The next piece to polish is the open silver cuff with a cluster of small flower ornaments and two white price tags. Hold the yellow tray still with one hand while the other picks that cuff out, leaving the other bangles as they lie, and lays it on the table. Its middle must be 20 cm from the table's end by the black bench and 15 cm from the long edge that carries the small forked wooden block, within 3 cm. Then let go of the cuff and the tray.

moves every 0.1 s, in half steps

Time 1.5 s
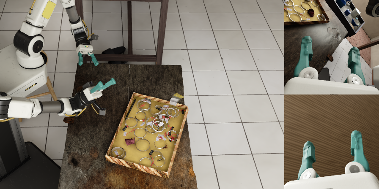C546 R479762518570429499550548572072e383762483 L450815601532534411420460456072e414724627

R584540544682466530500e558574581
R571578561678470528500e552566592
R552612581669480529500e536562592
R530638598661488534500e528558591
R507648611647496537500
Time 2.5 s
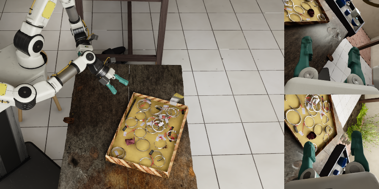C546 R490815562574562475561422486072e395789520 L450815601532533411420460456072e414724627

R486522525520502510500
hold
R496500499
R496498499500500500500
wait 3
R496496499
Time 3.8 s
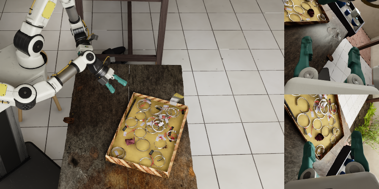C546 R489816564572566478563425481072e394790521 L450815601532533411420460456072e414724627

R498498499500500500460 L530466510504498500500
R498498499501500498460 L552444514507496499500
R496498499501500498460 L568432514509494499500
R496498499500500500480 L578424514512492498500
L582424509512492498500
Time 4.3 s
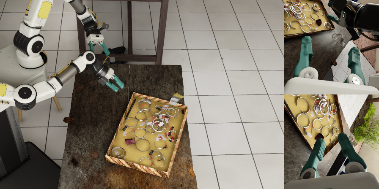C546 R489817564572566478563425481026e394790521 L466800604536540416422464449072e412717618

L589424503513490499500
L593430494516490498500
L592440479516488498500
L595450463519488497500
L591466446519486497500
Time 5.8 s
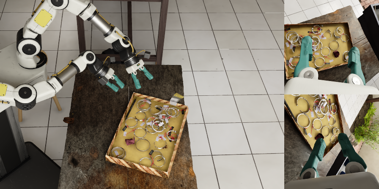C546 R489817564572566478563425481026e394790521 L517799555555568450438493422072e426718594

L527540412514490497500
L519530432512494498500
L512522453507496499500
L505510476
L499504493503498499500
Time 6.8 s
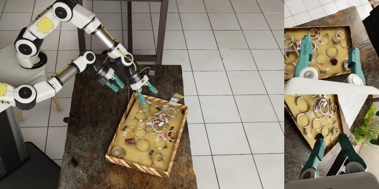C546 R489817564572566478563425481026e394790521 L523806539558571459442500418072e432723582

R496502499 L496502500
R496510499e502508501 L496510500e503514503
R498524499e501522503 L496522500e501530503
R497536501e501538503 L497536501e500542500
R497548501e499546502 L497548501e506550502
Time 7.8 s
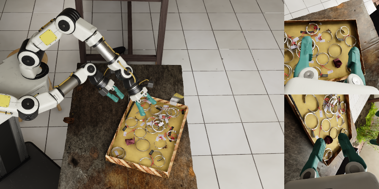C546 R489835564572566478563425481026e394806521 L522825539558571459442500418072e434740584

R498544499e501546503 L496544500e503548499
R497544501e501544503 L496542500e501546498
R496542500e501544503 L497542501e503546499
R496540500e499542502 L498540499e503546499
R496540499e501542503 L496540499e503546499
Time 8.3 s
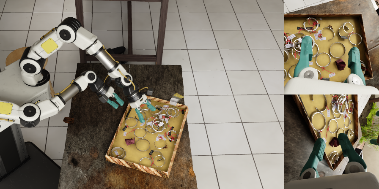C546 R489847564572566478563425481026e394817521 L522836539558571459442500418072e434752584

R498540499e501542503 L496540500e501544498
R498534499e501540503 L497534501e497542497
R497522501e501534503 L497522501e494534493
R496508500 Le496518494
hold
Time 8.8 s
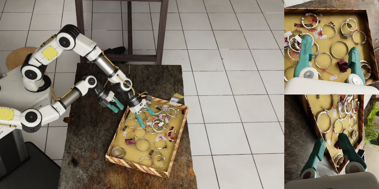C546 R489853564572566478563425481026e395826521 L522843540558571459442500418072e432760583

hold
hold
R498500499 L498500499
hold
R501510498 L501504496500500500494
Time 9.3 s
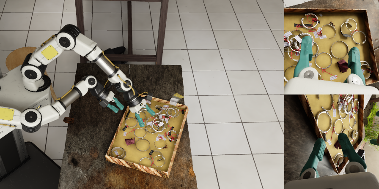C546 R489853564572566478563425481026e395826521 L523843539558571459442500418072e432760583

R509530495 L510514491
R516552491 L522530483
R522566489 L535542473
R518562492501500498500 L542550470
R509550495 L543554468
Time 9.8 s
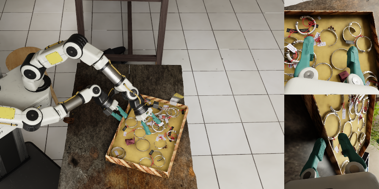C546 R494867562572566478563425481026e394829525 L531853534557571459442500418066e440769578

R501530498501500498474 L538552470499502497500
R498512499 L532552474
L524544484
L515536489
L507522494
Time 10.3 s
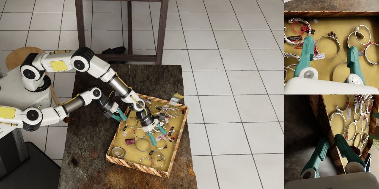C546 R494870562572566478563425481012e393830526 L538865529557571458441500419066e447783574

hold
hold
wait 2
L498498499
hold
hold
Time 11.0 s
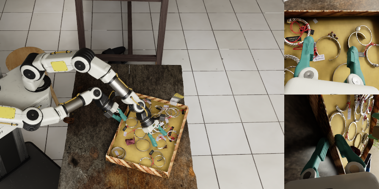C546 R494870562572566478563425480012e393830526 L538866529558570458441500419066e448784574

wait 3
L496494500
hold
hold
L496498500
hold
hold
L503510497
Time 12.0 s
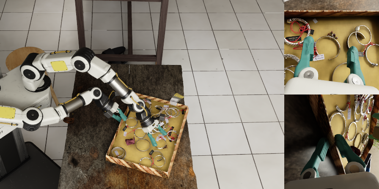C546 R494870562572566478563425480012e393830526 L538865529558570458442500419066e448784574

L510522496502500501500
L509526495
L501522496500502500500
L498518499
L497516503
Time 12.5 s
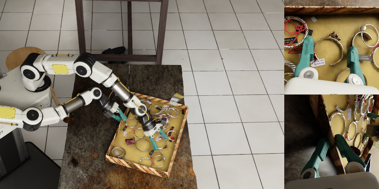C546 R494870562572566478563425480012e393830526 L540871528557571458441500419066e450790572

L497510501
hold
hold
L496506500499498502487
hold
hold
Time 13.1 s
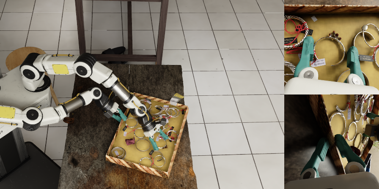C546 R494870562572566478563425480012e393830526 L540872528558570459441501419066e450790572

hold
hold
L494508498
L494504498499500502492
L494492498
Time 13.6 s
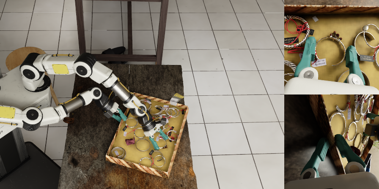C546 R494870562572566478563425480012e393830526 L540872528558570459441501419059e450790572

L494476498
L496450499
L497436503
L496440500
L496456500
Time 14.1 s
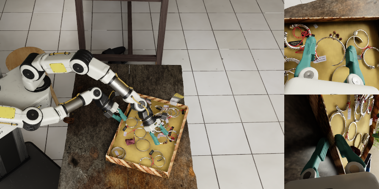C546 R494870562572566478563425480012e393830526 L540862528557571459442500419059e446783570

R498498499499500497500 L498474499
hold
hold
hold
hold
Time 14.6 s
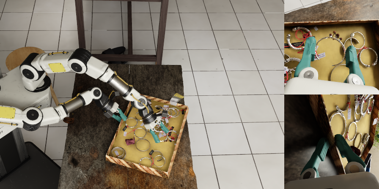C546 R494870562572566478563425480012e393830526 L540858528557571459441500419059e445781569

hold
hold
hold
hold
hold
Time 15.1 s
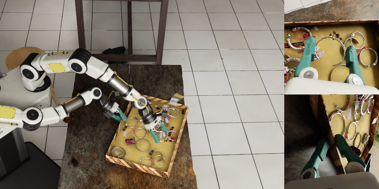C546 R494870562572566478563425480012e393830526 L540858528557571459442500419059e445781569

hold
hold
hold
hold
hold
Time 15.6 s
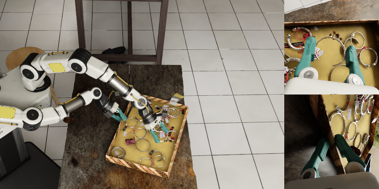C546 R494870562572566478563425480012e393830526 L540858528557571459441500419059e445781569

hold
hold
hold
hold
hold
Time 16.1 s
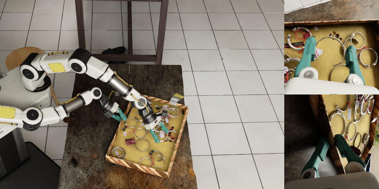C546 R494870562572566478564425480012e393830526 L540858528557571459441500419059e445781569

L478492491500498500500
L453488483500494500500
L425484472500488500500
L408482465500484500500
L398484459500482500500
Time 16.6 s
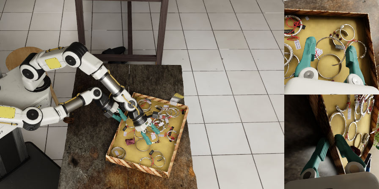C546 R494870562571566478564425480012e393830527 L530856524560570462446500416059e439772570

L393486460502482501500e449450482
L390490458502480501500e444456469
L388492457500480500500e442464466
L389496460500480500500e449472471
L388498457502480501500
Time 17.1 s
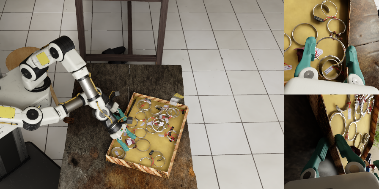C546 R494870562571567478564425480012e394830527 L500853512566570473462500407059e426761565

L390504458502480501500
L390510458502480501500
L392514459500482500500
L392520459500482500500
L397534461500482500500
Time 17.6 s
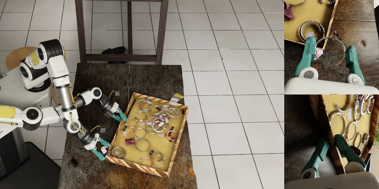C546 R494870562571567478564425480012e393830527 L476855502569570483476500403059e417760556

L411546464500484500500
L441558476500490500500e484538442
L470564490e479540444
L488554497500498500500e487534458
L494538500
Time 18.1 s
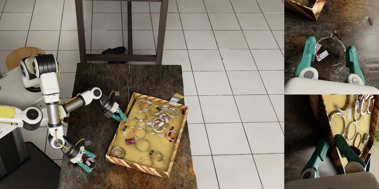C546 R494870562571567478564425480012e393830527 L461870496570570491486500401059e413768543

L496518499
hold
hold
L498498499500500500500
hold
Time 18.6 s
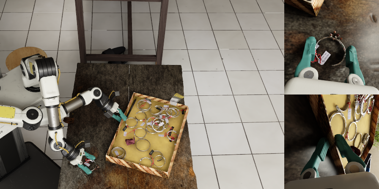C546 R494870562571567478564425481012e393829527 L460872496570570491486501401059e413770542

hold
hold
R497498501499500497512 L498498499500500500510
hold
hold
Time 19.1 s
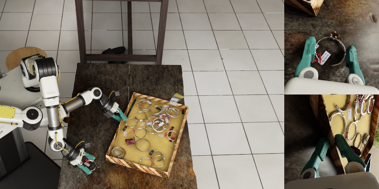C546 R494870562571567478564425481013e393830527 L460872496570570491486501401059e414770542

L497498501
R496500500
hold
hold
R496488500 L496484500
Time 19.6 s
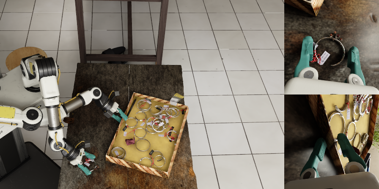C546 R494870562572565478563424481023e393830527 L460872496570570491486501401069e414770542

R493472501 L493464501
R483452504 L487440501
R470442510 L480422503
R456444513 L473412502
R449452514 L471414503500500500500
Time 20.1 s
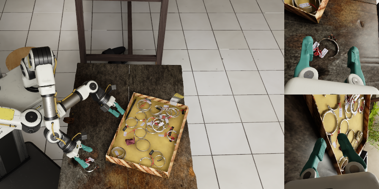C546 R489859563572566478563424481024e394827521 L457857497570570491486501401069e409760550

R456464513 L473430502
R468474509 L480450503
R481486505 L487472499
L494488500
hold
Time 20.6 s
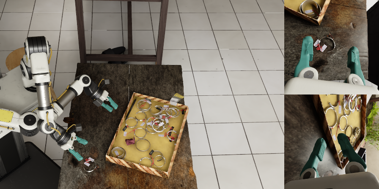C546 R482854565572566478563424481024e394827517 L453846497570570491486500401069e405754556

R498498499
hold
hold
hold
hold
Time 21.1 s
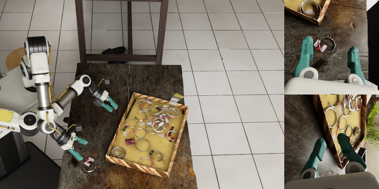C546 R482854565572566478563425481024e394827517 L453846497570570491486501401069e405754556

hold
hold
hold
hold
hold
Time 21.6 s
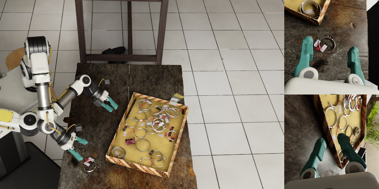C546 R482854565572566478563425481024e394827517 L453846497570570491486501401069e405754556

done
